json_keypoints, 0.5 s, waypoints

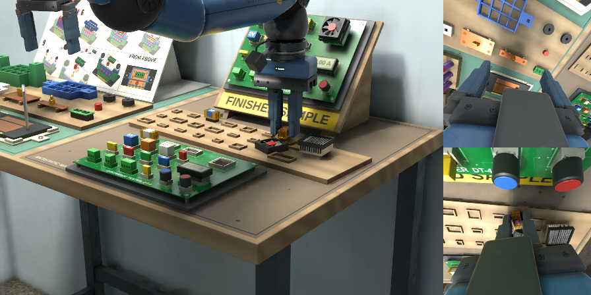R 593 -315 852, 1 0 -100, 14 -99 0, 22. L 532 174 956, 9 -1 -100, 14 -99 2, 94. Base. Camera -413 -874 1217, 78 53 -33, 56 -83 -2
{"right": {"points": [592.7, -314.6, 971.6, 590.6, -294.0, 851.5, 596.4, -335.6, 851.6]}, "left": {"points": [522.0, 174.9, 1076.0, 540.3, 117.7, 957.5, 524.5, 230.5, 955.4]}, "base": [0.0, 0.0, 0.000]}

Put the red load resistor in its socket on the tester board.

{"right": {"points": [592.5, -314.5, 971.4, 592.0, -304.8, 851.4, 594.8, -324.6, 851.5]}, "left": {"points": [521.7, 175.0, 1076.0, 540.1, 117.7, 957.6, 524.3, 230.6, 955.4]}, "base": [0.0, -0.1, 0.000]}
